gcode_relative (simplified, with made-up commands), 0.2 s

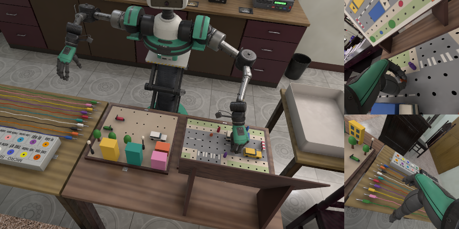R 459 -424 1024, 1 0 -100, 98 -17 1, 96, tips 15 -12 123, 21 106 124, 4 106 125, -13 107 122, -28 104 102. L 612 480 843, 2 0 -100, -93 -37 -2, 4, tips 13 -38 123, 23 -54 125, 6 -60 125, -10 -43 56, -22 -41 51. Base. Camera 1331 264 1790, -67 -10 -73, -21 98 5

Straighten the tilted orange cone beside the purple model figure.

T2 G91 G1 X0.0 Y0.4 Z-1.6 A-0.1 B-0.2 C-5.0 S0.0
